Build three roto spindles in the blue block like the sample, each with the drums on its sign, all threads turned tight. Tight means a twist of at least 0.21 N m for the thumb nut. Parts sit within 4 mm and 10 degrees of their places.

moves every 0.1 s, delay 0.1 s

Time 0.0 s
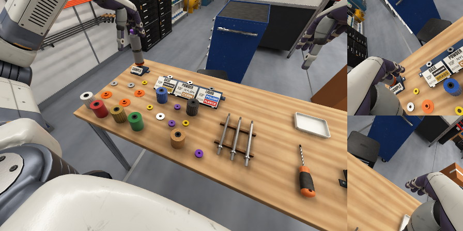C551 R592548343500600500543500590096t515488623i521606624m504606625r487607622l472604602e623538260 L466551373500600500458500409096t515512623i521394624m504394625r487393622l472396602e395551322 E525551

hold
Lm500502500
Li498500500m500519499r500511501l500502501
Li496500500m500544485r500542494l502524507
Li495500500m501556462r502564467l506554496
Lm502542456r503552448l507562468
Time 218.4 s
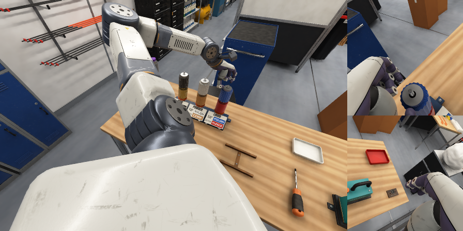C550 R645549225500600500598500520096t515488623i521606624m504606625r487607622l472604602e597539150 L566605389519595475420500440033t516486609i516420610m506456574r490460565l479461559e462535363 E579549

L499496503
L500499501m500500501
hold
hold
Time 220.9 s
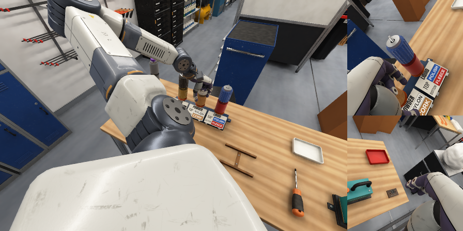C550 R645549225500600500598500520096t515488623i521606624m504606625r487607622l472604602e597539150 L534615375505599490410500456030t515485625i515423626m506457574r490460565l479461559e444523348 E579549

L477550486505506503500i500498500
L478549488506506502500
L481546489505506502500
L485539490504505502500
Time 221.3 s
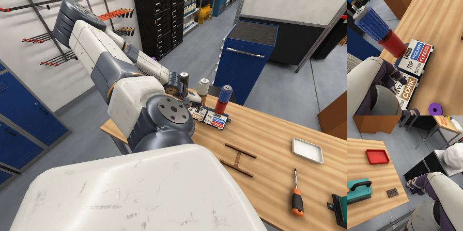C550 R645549225500600500598500520096t515488623i521606624m504606625r487607622l472604602e597539150 L525637369501600497407500464031t515485625i515422626m506456575r490460566l478461560e442532350 E579549

L491526493
L497513497
L499505499
hold
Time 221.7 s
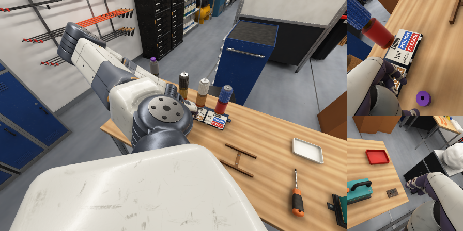C550 R645549225500600500598500520096t515488623i521606624m504606625r487607622l472604602e597539150 L522646367500600499406500467031t515485625i515422626m506456575r490460566l478461560e438543349 E579549

L500500500501500500500
hold
hold
L501509498
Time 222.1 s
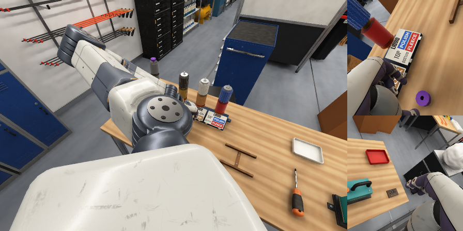C550 R645549225500600500598500520096t515488623i521606624m504606625r487607622l472604602e597539150 L522646367500600500406500467031t515485625i515422626m506456575r490460566l478461560e438545348 E579549

L502519497
L502524497e499527501
Re500501500 L501524497499501500500e500525500
L501519498e501520500
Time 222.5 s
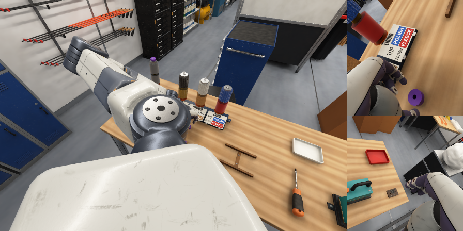C550 R645549225500600500598500520096t515488623i521606624m504606625r487607622l472604602e597538150 L522654366500600500406500467031t515485625i515422626m506456575r490460566l478461560e437551349 E579549

L500512499500500500500e501512500
Le502504501
L500501500
hold
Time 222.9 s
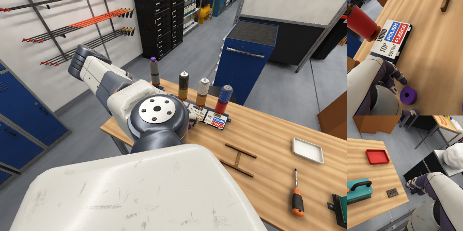C550 R645549225500600500598500520096t515488623i521606624m504606625r487607622l472604602e597539150 L523658365500600500405500467031t515485625i515422626m506456575r490460566l478461560e437557349 E579549

hold
Lt500495500i500505500
hold
Lt500495500i500505500
Lt500495500i500505500
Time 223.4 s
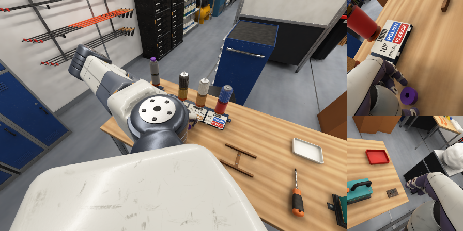C550 R645549225500600500598500520096t515488623i521606624m504606625r487607622l472604602e597539150 L523658365500600500405500467026t515482625i515425626m506456575r490460566l478461560e438557349 E579549

Lt500496500i500505500
Lt500495500i500506500
Lt500495500i500506500
Lt500495500i500506500
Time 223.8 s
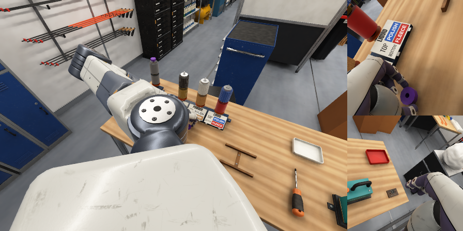C550 R645549225500600500598500520096t515488623i521606624m504606625r487607622l472604602e597539150 L523658365500600500405500467018t515477625i515431626m506456575r490460566l478461560e438557349 E579549

Lt500497499i500504499
Lt500489497i501511497m500500497r500500498l501500498
Lt501481494i503519493r500500497
Lt501478493i503521493m500500497l501500497
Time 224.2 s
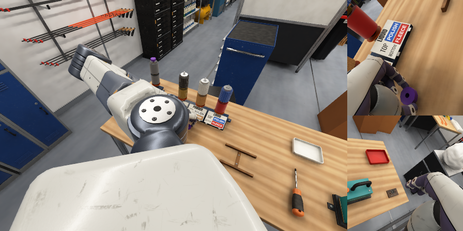C550 R645549225500600500598500520096t515488623i521606624m504606625r487607622l472604602e597539150 L523658365500600500405500467015t516475625i515434626m506456574r490460566l479461559e438557349 E579549

Lt501478494i503521493m500500497r500500497
L500496500m500500497r500500497l500500497
L500490501m500500497
L498477505m500500497r500500497l500500498
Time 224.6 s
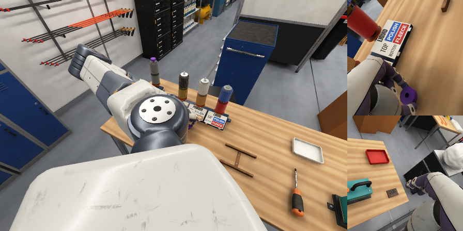C550 R645549225500600500598500520096t515488623i521606624m504606625r487607622l472604602e597539150 L523658365500600500405500467014t515474624i515434625m506456570r490460562l479461556e438556349 E579549

L498464509500501500500m500500497l500499498
L498462511m500500497r500499497l500499498e508455502
L499465513500501500500e512454502
L499467515500501500500m500500497l500499498
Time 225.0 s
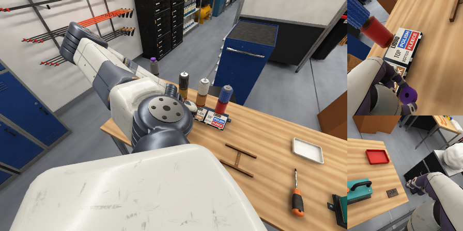C550 R645549225500600500598500520096t515488623i521606624m504606625r487607622l472604602e597539150 L522645369500600500405499468013t515474624i515434625m506456566r491460559l479460553e439542350 E579549

L498472516500502500500r499499498
L498477517
L498479518
L498480517500501500500m500499499r500498499l500499499e537462500
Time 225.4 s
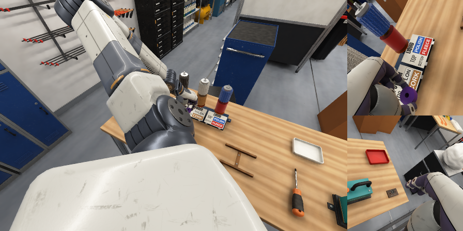C550 R645549225500600500598500520096t515488623i521606624m504606625r487607622l472604602e597539150 L521634374500600500405500470013t515473624i515434625m507456564r490459557l478459551e452519352 E579549

L496474522e534466496
L494465530500501500500e539463492
L493459537500502500500e543464490
L495458538500502500500
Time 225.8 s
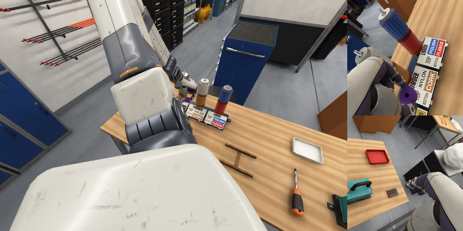C550 R645549225500600500598500520096t515488623i521606624m504606625r487607622l472604602e597539150 L520623383500600500404500471014t515473624i515434625m507455563r490457556l478458550e468503350 E579549

L495457538500502500500
L495458538500502500500
L494462540500502500500
L493470543500502500500
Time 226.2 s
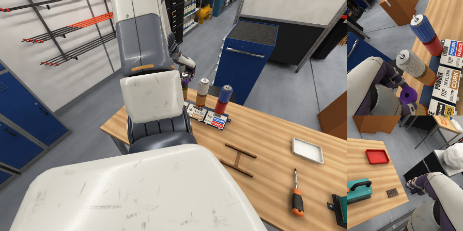C550 R645549225500600500598500520096t515488623i521606624m504606625r487607622l472604602e597539150 L517603402500600500403500474014t515473624i515434625m507455563r490457556l478458550e483493347 E579549

L493482544
L494494541500501500500
L496500528500501500500
L499500511
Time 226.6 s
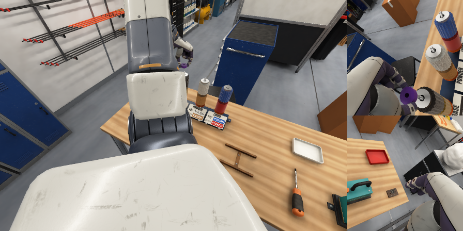C550 R645549225500600500598500520096t515488623i521606624m504606625r487607622l472604602e597539150 L515594419500600500403499477014t515473624i515434625m507455563r490457556l478458550e488498352 E579549

hold
hold
hold
L500501500
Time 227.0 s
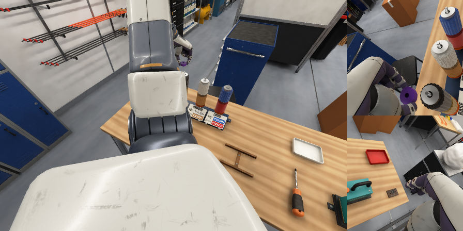C550 R645549225500600500598500520096t515488623i521606624m504606625r487607622l472604602e597539150 L515594422500600500403500477014t515473624i515434625m507455563r490457556l478458550e488500354 E579549

hold
hold
L501502495
L502505490
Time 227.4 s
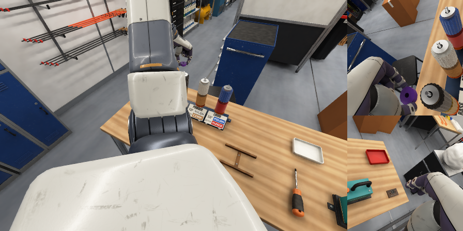C550 R645549225500600500598500520096t515488623i521606624m504606625r487607622l472604602e597539150 L515594422500600500403500477014t515473624i515434625m507455563r490457556l478458550e488500353 E579549

L503507487
L503508487
L502507491
L501506496
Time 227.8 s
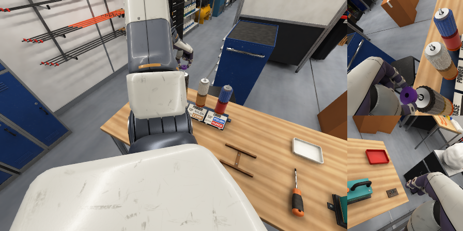C550 R645549225500600500598500520096t515488623i521606624m504606625r487607622l472604602e597539150 L516597418500600500403500477014t515473624i515434625m507455563r490457556l478458550e487499352 E579549

L500506499
L500506500
L500505500
L500503500
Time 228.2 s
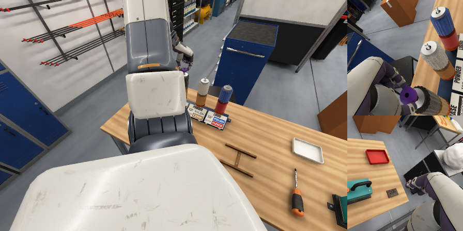C550 R645549225500600500598500520096t515488623i521606624m504606625r487607622l472604602e597539150 L516600416500600500403500477014t515473624i515434625m507455563r490457556l478458550e486499352 E579549

hold
hold
hold
L500503500t500489497i502511497
L500505500t500501500i500501500
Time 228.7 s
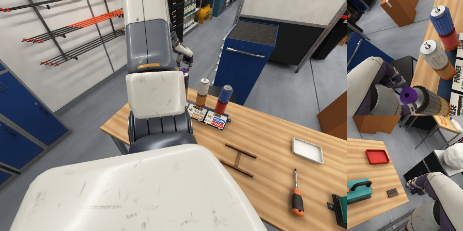C550 R645549225500600500598500520096t515488623i521606624m504606625r487607622l472604602e597539150 L516600416500600500403500477014t515473624i515434625m507455563r490457556l478458550e486500353 E579549

L500505500t500499500i500501500
L500503500500501500500t500499500i500501500
L500502500500506500500
L500501500500513500500
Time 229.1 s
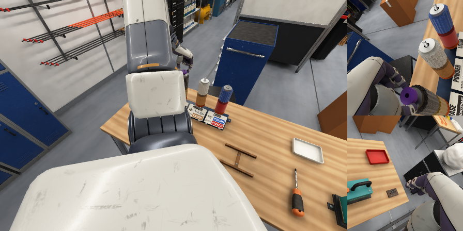C550 R645549225500600500598500520096t515488623i521606624m504606625r487607622l472604602e597539150 L516602416500600500403500478017t515475625i515433626m507455563r490457556l478458550e486501354 E579549

L500501500500527500500e504516512
L501501501500539500500t500497499i500502499
L500501501500547500500i500503499
L500500501499551500500
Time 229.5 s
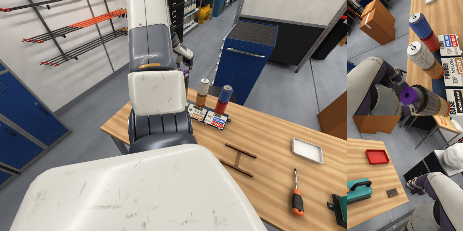C550 R645549225500600500598500520096t515488623i521606624m504606625r487607622l472604602e597539150 L516602416500600500401500515016t516475625i515433626m507455563r490457556l478458550e487507358 E579549

L500500500499553500500t499495499i501505499m500502511r500503510l501503509
L500500500500553500500t499488497i502512497m500502509r500503508l501503507e516536517
L500500500500553500500t500480495i503520494m500500504r500501504l501501504
L500500500500553500500t501477493i504524492m500500497r500500497l501499498
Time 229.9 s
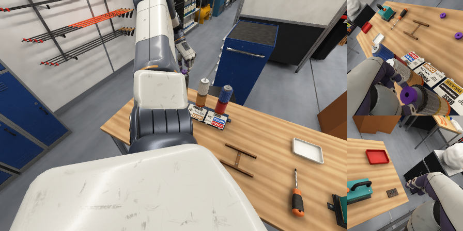C550 R645549225500600500598500520096t515488623i521606624m504606625r487607622l472604602e597539150 L516603416500600500439500579014t516474624i515433625m507457570r490460562l479461557e491523366 E579549

L500500500500552500500t501479494i504522493r500500497e528515504
L500500499500553501500t500482495i503520494m500500497r500500497l500500498
L501500499500553501500t500484496i503518495m500500497r500499497l500500498
L500500500499553500500t500486496i502516495l500500498
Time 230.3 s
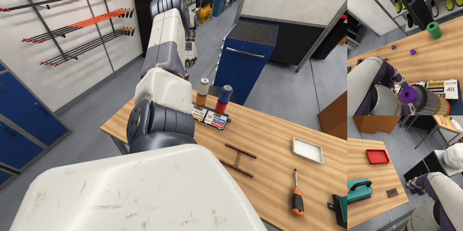C550 R645549225500600500598500520096t515488623i521606624m504606625r487607622l472604602e597539150 L516602416500600500512500599012t516473624i515434625m507457567r490459560l479460555e501529368 E579549

L500500500499553500500t500489497i502513496m500499498r500499498l500499498
L500500500500553500500t500491498i502511497m500499498r500499498l500499498
L500500500500553500500t500492498i502509498e505465484
L500500500500553500500t500491498i502511498m500499499r499499499l500499499
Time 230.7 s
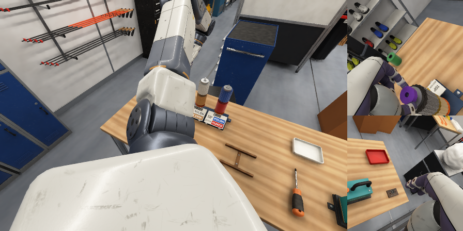C550 R645549225500600500598500520096t515488623i521606624m504606625r487607622l472604602e597539150 L516602416500600500579500562014t516473624i515433625m507456564r490458557l478459552e507519364 E579549

L500500500500553500500t500490497i502512497
L500500501500553500500t500489498
L500500501500553500500t500490498i501511497e487470481
L500500500500552500500
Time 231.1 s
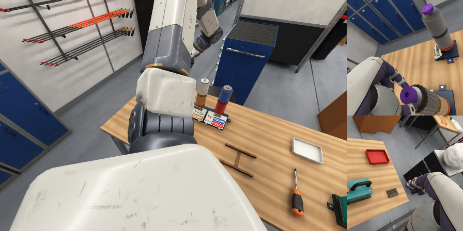C550 R645549225500600500598500520096t515488623i521606624m504606625r487607622l472604602e597539150 L516603416500600500599500488014t516473624i515433625m507455563r490457556l478458551e505506357 E579549

L500500500500553500500t500490498
L500500500500553499500t500491498i501509498e465483487
L500499500500552499500t500492498e460489489
L500500501501552499500t500493498i501508498
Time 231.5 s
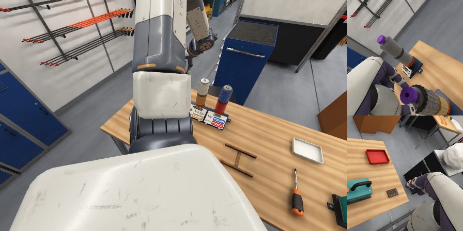C550 R645549225500600500598500520096t515488623i521606624m504606625r487607622l472604602e597539150 L516603416499600499569500427014t516474624i515434625m507455563r490457556l478458551e495496350 E579549

L500500501501552500500t500494498i501507498m500500501
L501499500500551500500t500494499r500500501l501501501
L501500500500546500500t500491498i502510498
L501499501500542499500t500487497i502515496
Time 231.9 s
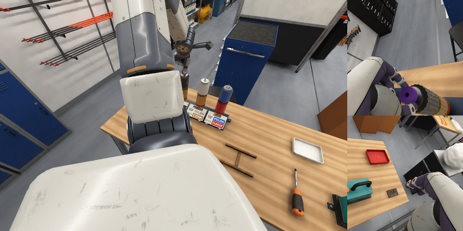C550 R645549225500600500598500520096t515488623i521606624m504606625r487607622l472604602e597539150 L516603416499600499490499401015t516474624i515433625m507455564r490457556l478458551e482493346 E579549

L501499501500544499500t500484496i503518495e517500503
L502499501500547499500t500485496i503517495m500500499r500499499l500499499
L501499500500550499500t500486496i502515496
L500499500500552499500t501487497i502512497
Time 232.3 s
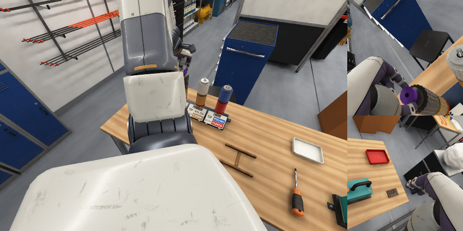C550 R645549225500600500598500520096t515488623i521606624m504606625r487607622l472604602e597539150 L516602416499600500431499428014t516474624i515434625m507455564r490457557l478459552e486494348 E579549

L500499500500552499500t500489497i501511497
L500500499499552500500t500491498i502510498e509528523
L501500499499550500500t499492498i501509498e524529523
L501499500499544500500t499493499i501508498e531527519
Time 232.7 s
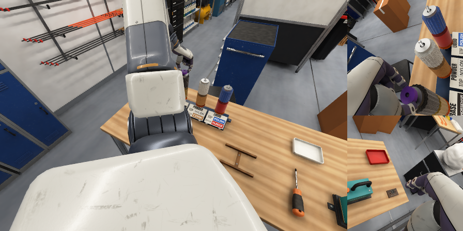C550 R645549225500600500598500520096t515488623i521606624m504606625r487607622l472604602e597539150 L516603416500600500400500496014t516473624i515433626m507455563r490457556l478458551e487504356 E579549

L501499499499527499500t499494499i501507498m500500501l500500501
L500499499t499495499i501506498m500500502r500501501l501501501
Lt499495499i501505499m500501503r500501502l501501502
L499499499500500500500t499494499i501506499r500501503
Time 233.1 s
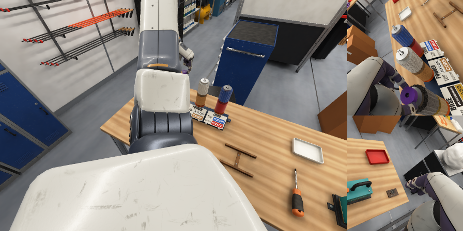C550 R645549225500600500598500520096t515488623i521606624m504606625r487607622l472604602e597539150 L516603416500600500407500537015t516474625i515433625m507455564r490457557l478458552e493512361 E579549

L500500500500499500500r500500501
L501500500500495500500t500499500i500503500m500499499r500500499l500500499
L501499500500489500500t500502500i500499500
L500499500500478500500t500504500i500497500e504485491
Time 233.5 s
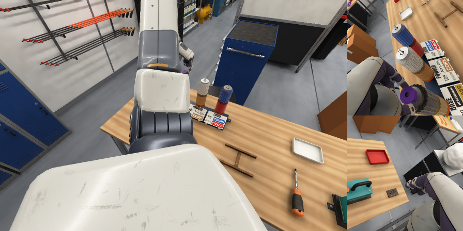C550 R645549225500600500598500520096t515488623i521606624m504606625r487607622l472604602e597539150 L516603416500600499406500535015t516474625i515433626m507456565r490458558l479459553e494511361 E579549

L500500500500467500500t501505500i500495500
L500500499500460500500i500496500
L500499499501457500500t500502500m500501504r500501502l500500502
L500499500501455501500m500500506r500503503l501501505
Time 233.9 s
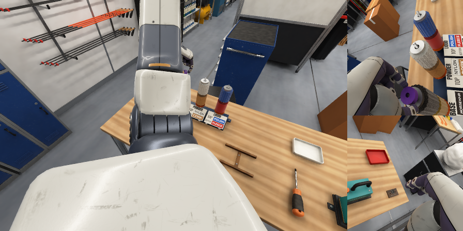C550 R645549225500600500598500520096t515488623i521606624m504606625r487607622l472604602e597539150 L516603416500600499400500492022t516479625i515428626m507455565r490458557l478459552e495503356 E579549

L500500500500455501500t499500500m499500506r500501506
L500500500500456500500m499500505l500500503
L500500501501458500500m500500502l500500502e503485485
L500500500500468500500m500500502r500500502l500500502
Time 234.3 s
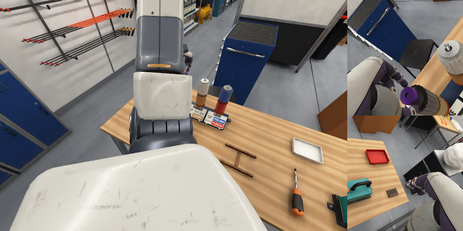C550 R645549225500600500598500520096t515488623i521606624m504606625r487607622l472604602e597539150 L516602416500600500427500432023t515479625i515427626m506456571r490460563l479460557e496494348 E579549

L500501499500479501500m500500502r500500502
L500500500500489501500r500500502
Ll500501501
hold
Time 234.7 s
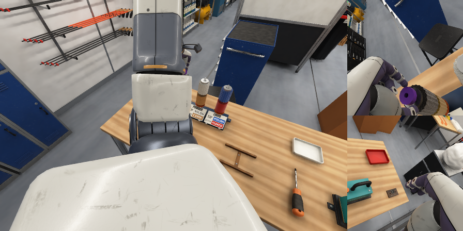C550 R645549225500600500598500520096t515488623i521606624m504606625r487607622l472604602e597539150 L516602416500600500455500411023t515479625i515427626m506456573r490460565l478460559e496491345 E579549

L500500501m500500501
hold
Lt500494500i500507500l501500500
L500501500500502500500
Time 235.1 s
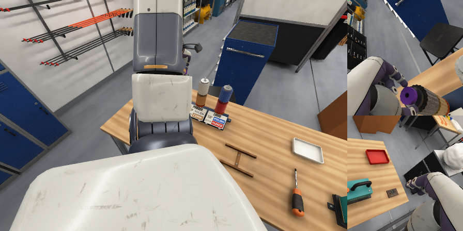C550 R645549225500600500598500520096t515488623i521606624m504606625r487607622l472604602e597539150 L516602416500600500455499411023t515479625i515427626m506456574r490460566l478461559e497491345 E579549

L500502501500505500500t500494500
L500501501500510500500t500492498i501509498m500500499l500500499
L500501500500516500500t501485495i503515495m500500497r500500497l500500497
L500501501500526499500t500486496
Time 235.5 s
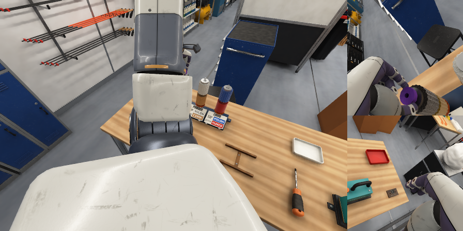C550 R645549225500600500598500520096t515488623i521606624m504606625r487607622l472604602e597539150 L516603416500600500450500413016t516475625i515432626m506456574r490460566l479461559e497491346 E579549

L500501501500536499500t500487497i502513497m500500497r500500497
L500500500500543500500t501482496i502516496m500500497r500500497l501499498
L500500500500546500500t502475493i503522493m500500497l501499498
L500500500500548500500t501477493i502521492m500500497r500500497l501499498
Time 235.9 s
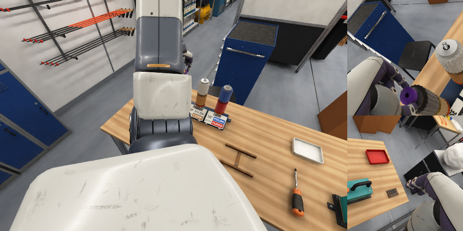C550 R645549225500600500598500520096t515488623i521606624m504606625r487607622l472604602e597539150 L516603416500600500414500449014t516474624i516434626m506456570r490460562l479461556e496496351 E579549

L500501500499549500500t501483495i501517494m500500497r500500497l500500498
L500501500499548500500t501487497i501513496m500500497l500500498e501531521
L500500501500548500500t500490498i502510498m500500497r500499497l500500498e510532520
L500500501500548500500t500491498i502510498m500500497l500499498e522533518
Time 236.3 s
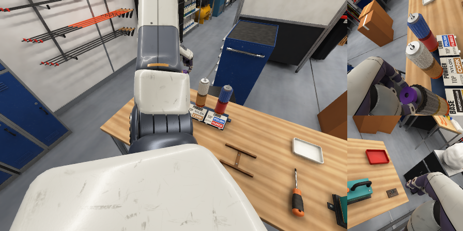C550 R645549225500600500598500520096t515488623i521606624m504606625r487607622l472604602e597539150 L516603416499600500400499509014t516473624i515434625m506456567r490460559l479460554e494508359 E579549

L501500500500548500500t499492498i501509498e530534516
L501501500499548500500t499493499i501509498m500499498r499499499
L501501500499547499500t499495499i501508498m500499500e517530510
L500500500499545499500i501507499m500500502r500499501l500500501
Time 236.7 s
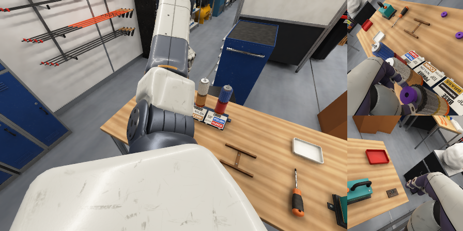C550 R645549225500600500598500520096t515488623i521606624m504606625r487607622l472604602e597539150 L516603416499600500437499577015t516474624i515433626m507456563r490459557l479459552e503521365 E579549

L500500500500539500500t499495499r500500502
L501501500500523500500i501506499m500501503l500501502
L501500500500508500500t500496499r500500502
Lt500497499i501505499m500500503r500500502l501501502
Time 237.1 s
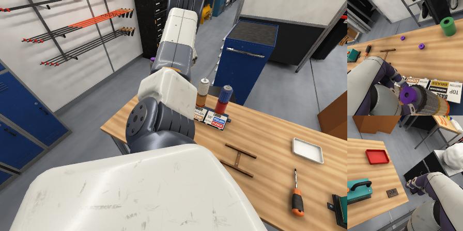C550 R645549225500600500598500520096t515488623i521606624m504606625r487607622l472604602e597539150 L516603416500600500485500599015t516474625i515432626m507456565r490458558l478459553e509528367 E579549

Lt499498499m500500503r500501503l501500502
Lt499497499l501500502
Ll500500501
L501500500500496500500t500498500i500502500m500500499r500500499
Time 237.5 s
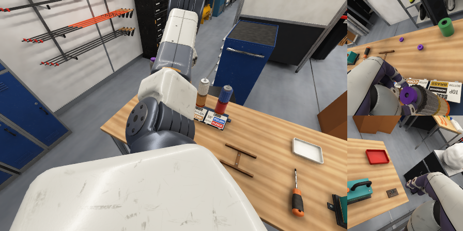C550 R645549225500600500598500520096t515488623i521606624m504606625r487607622l472604602e597539150 L516603416500600500486500599015t516475624i515432626m507456569r490459561l479460555e510528367 E579549

L500500500500490500500t500501500i500499500l500500499
L500500500500477500500t500503500i500497500r500499499
L500501500500465500500t500505500i500495500r500499499
L500500500500457500500t500504500i500495500
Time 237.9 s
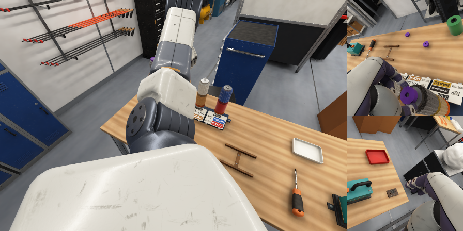C550 R645549225500600500598500520096t515488623i521606624m504606625r487607622l472604602e597539150 L516603416500600500469500595017t516476624i515431626m507456568r490459561l478460555e507527367 E579549

L500500500500452500500t500502500m500500503r500500502l500500502
L500499500500451500500i500499499m500500504r500502503l501501503e495470487
L500499500501451500500i500501499m500500505r500502503l501501504
L500499500501451500500r500501503
